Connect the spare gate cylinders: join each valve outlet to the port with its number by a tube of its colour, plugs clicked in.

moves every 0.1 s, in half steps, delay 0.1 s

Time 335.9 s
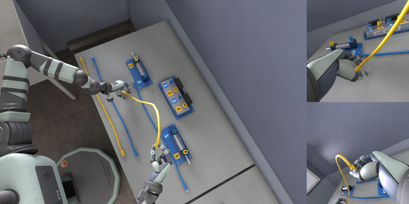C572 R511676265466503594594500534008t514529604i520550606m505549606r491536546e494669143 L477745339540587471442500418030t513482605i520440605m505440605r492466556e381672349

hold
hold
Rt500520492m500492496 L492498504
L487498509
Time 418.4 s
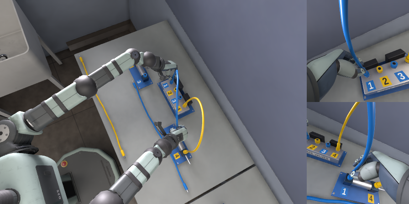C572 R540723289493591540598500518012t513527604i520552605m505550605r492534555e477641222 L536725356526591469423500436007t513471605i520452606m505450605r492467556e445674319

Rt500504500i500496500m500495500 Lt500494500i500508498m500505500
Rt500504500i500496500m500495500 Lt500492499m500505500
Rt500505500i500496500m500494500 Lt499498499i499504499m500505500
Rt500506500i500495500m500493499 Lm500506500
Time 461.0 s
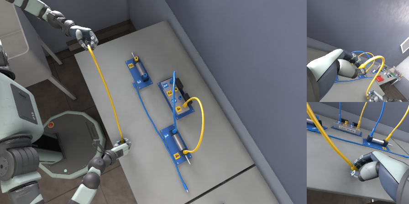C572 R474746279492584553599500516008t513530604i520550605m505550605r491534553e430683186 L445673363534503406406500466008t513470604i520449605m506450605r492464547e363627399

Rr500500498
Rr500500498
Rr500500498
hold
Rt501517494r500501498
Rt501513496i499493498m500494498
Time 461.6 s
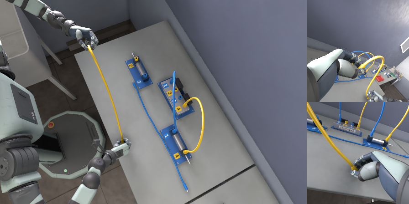C572 R474746279492584553599500516008t513529604i519550605m505550605r492534550e430683186 L445673363534503406406500466008t513470604i520449605m506450605r492464547e363627399

Rt500504499i500498499m500498499r500499500
Rt501500500i500501500m500500499r500499501
Rt500499500m500501500
Ri500501500
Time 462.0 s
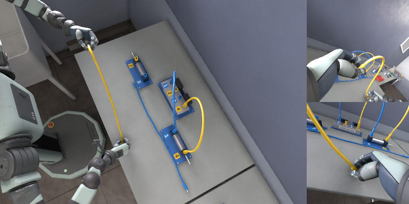C572 R474746279492584553599500516010t513528604i520550605m505551605r492534549e430683186 L445673363534503406406500466008t513470604i520449605m506450605r492464547e363627399

Rt500499499i500501500m500501500
Rt500498500i500503500m500503500
Rt500497500i500503500 Lt503483494
Ri500503500m500503500r500500501
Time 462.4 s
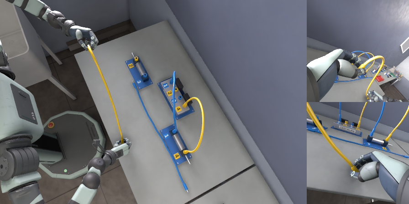C572 R474746279492584553599500516013t513527604i520552605m505552605r491534550e430683186 L445673363534503406406500466008t513470604i520449605m506450605r492464547e363627399

Rt500498500i500502500r500500503
Rt500498500r500500504
R498498500498500500500i500501500m500501500r500500504
R498496500
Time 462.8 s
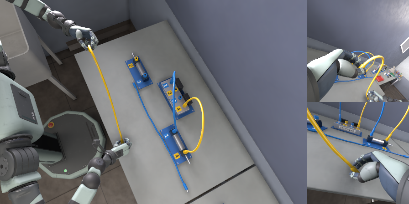C572 R474746279492584553599500516018t513524604i520555605m505555605r492534552e430683186 L445673363534503406406500466008t514470605i520449605m506450605r492464547e363627399

Rr500500502
hold
hold
Rt500502500i500497500m500498500
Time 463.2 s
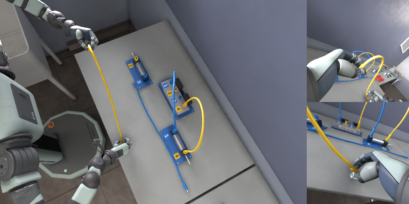C572 R474745279491585552599500516020t513523604i520556605m505556605r491534555e430683186 L445673363534503406406500466008t514470605i520449605m506450605r492464547e363627399

Rt500503500i500498500m500499500
Rt500500501i500499500
Rt500499500i500499500
Rt500504499i500497499m500498499r500500499
Rt500501500i500499500m500499500r500501500
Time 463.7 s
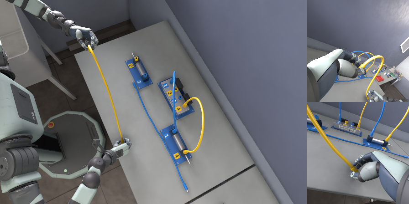C572 R474745279491585552599500516018t513524605i520554605m505555605r491534555e430683186 L445673363534503406406500466008t514470605i520449605m506450605r492464547e363627399

Rt500502500
Rt500505499i500498500m500498500r500500499
Rt500499500i500501500m500500501r500499500
Ri500501500
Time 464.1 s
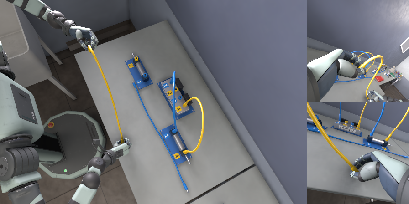C572 R474745279491585552599500516013t513527604i520552605m505553605r491534555e430683186 L445673363534503406406500466008t514470605i520449605m506450605r492464547e363627399

Rr500500501
hold
hold
hold
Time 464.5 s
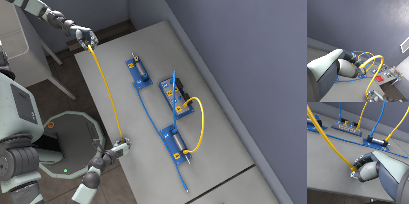C572 R474745279491585552599500516016t513525604i520553605m505554606r491534556e430683186 L445673363534503406406500466008t514470605i520449605m506450605r492464547e363627399

hold
R498498498
R498496498
hold
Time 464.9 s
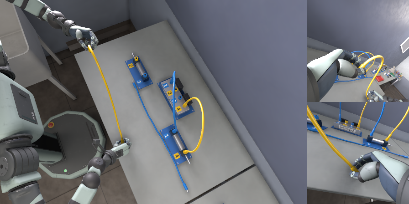C572 R474745279491585552599500516016t513525604i520553605m505554606r491534556e430683186 L445673363534503406406500466008t514470605i520449605m506450605r492464547e363627399

hold
hold
Rt500503500i500497500m500496499
Rt500504500i500495500m500494499
hold
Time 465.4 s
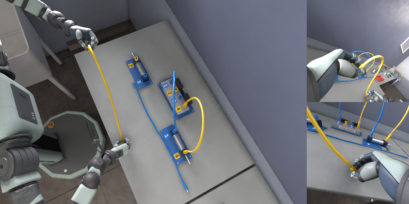C572 R474745279491585552599500516013t513526604i520552605m505552605r491534556e430683186 L445673363534503406406500466008t514470605i520449605m506450605r492464547e363627399

Rt500499500i500495500m500501500
Rt500505499i500498499m500499499
Rt501513496i499496498m500495498r500500498
Rt502521493i498493497m500491496
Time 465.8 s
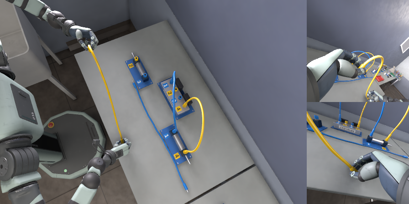C572 R474745279491585552599500516011t512526605i520549605m505550605r491534556e430683186 L445673363534503406406500466008t514470605i520449605m506450605r492464547e363627399

Rt502519493i498492497r500500497
Rt502519493i498490497m499490496
Rt502518493r500500498
Ri499490496r500500498 Lt501484494i498510496
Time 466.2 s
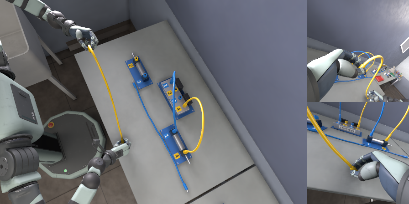C572 R474745279491585552599500516008t513529604i519549605m506550605r491534553e430683186 L445673363534503406406500466008t514470605i520449605m506450605r492464547e363627399

Rr500500498
hold
Rr500500498
Lt501483493
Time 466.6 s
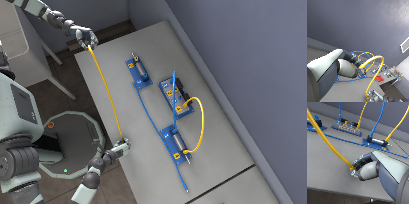C572 R474745279491585552599500516008t513529604i520549605m505549605r492534551e430683186 L445673363534503406406500466008t514470604i520450605m506450605r492464547e363627399

hold
R500492502500502498500i498491497r500501498 L498498502502496502500t502482493
R502482502500504498500 L498498502506490506500i498510496
R512468509502506500500 L500500500511484513500t502481493
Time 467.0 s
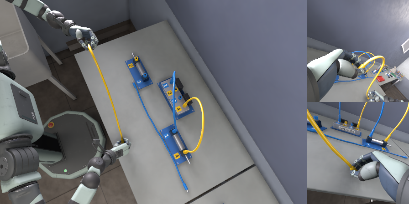C572 R474744279493585552599500515008t513529604i520549605m505549605r491534548e430683186 L445673363536505407407499464008t513470604i520450605m506450605r492464547e363626398

R523458519502512500500 L504502502515480517500m499508496
R540454532502516498500r500501499 L514506507517476517500t502481492
R555454545504518498500 L521512513515474517500i499511496
R563456554506518498500e576440571 L527516520515474515500
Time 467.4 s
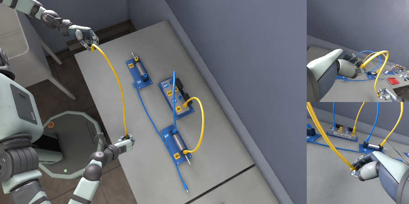C572 R481736284498584554600499505008t513529604i520549605m505549605r491535547e437677191 L448675364549520415414493449008t513470604i519449605m506450605r492464547e361618388

R563458558506518498500e568446576 L531520522513476515500
R560460562506520498500e563448586 L533526522513476513500
R558462564506522498500 L535532522513474513500
R544464561510526497500 L539538526513474511500e559498443
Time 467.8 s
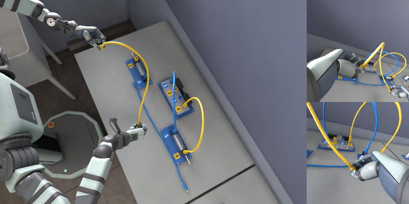C572 R496727296507582556600498491008t513529604i520549605m505549605r491536547e452665207 L456681369561534428426491434008t513470604i520450605m505450605r492464547e366613376

R523462555512530495500 L546544529511472511500e573506444
R509466551514530495500 L548552531510470509500
R511472553518530495500 L542554529510472505500
R523480557520530493500 L535552526508474502500
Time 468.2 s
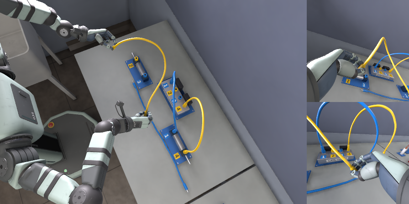C572 R503720307522577560595496469008t513529604i520549605m505549605r491536547e460655226 L466691376571544445442492419008t513470604i520450605m505450605r492464547e380614365

R540486566521528491500 L531550526504478498500
R554494569521524491500 L529550524502482494500
R560498568523520489500 L531550524500482492500
R564500564525518487500 L531548522499484490500
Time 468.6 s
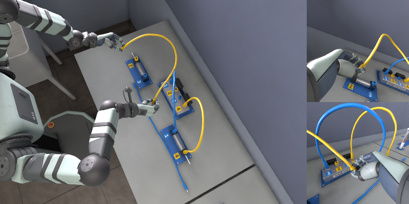C572 R514717322539565565587497451008t513529604i520549605m505549605r491536547e464654246 L474703382579544458455496411008t513470604i520450605m505450605r492464547e393620361

R567502558527518486500 L531546522499488486500
R567502550529516484500 L531544520497490484500
R570502544529512482500 L531540520495490482500
R566502536529508480500 L529530518493492478500
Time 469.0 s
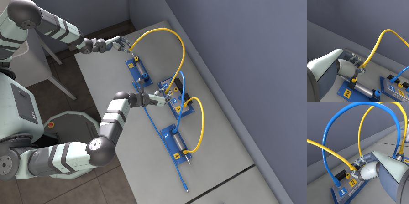C572 R529717334554546571580499440008t513529604i520549605m505549605r491536547e466662260 L482712387587534464463498407008t513470604i520450605m505450605r492464547e404631364

R557504525529506480500 L523522513493494476500
R543504517529504478500 L515516509493496476500
R529502512529502478500 L510510507491498475500
R516500507527502480500 L506504504493500478500
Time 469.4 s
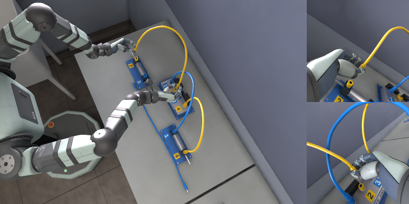C572 R542717340562521576578500437008t513529604i520549605m505549605r491536547e466670268 L487717390593516466466499406008t513470604i520450605m505450605r492464547e410643371

R506500500521500481500 L502502500495500480500
R500502498513498487500 L500500500497500486500
hold
R496498500502500498500
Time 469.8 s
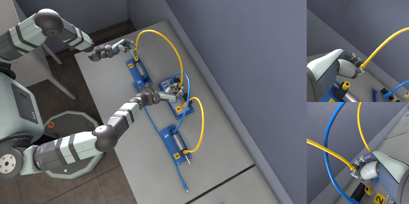C572 R544717341563504578578499437008t513529604i520549605m505549605r491536547e466675272 L488717390594504466466500406008t513470604i520450605m505450605r492464547e414649371

hold
hold
R498498498
hold
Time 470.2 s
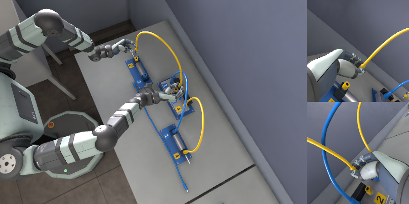C572 R543717341563503578578499437008t513529604i520549605m505549605r491536547e466675272 L488717390594504466466500406008t513470604i520450605m505450605r492464547e414650371

L498498498
hold
hold
hold
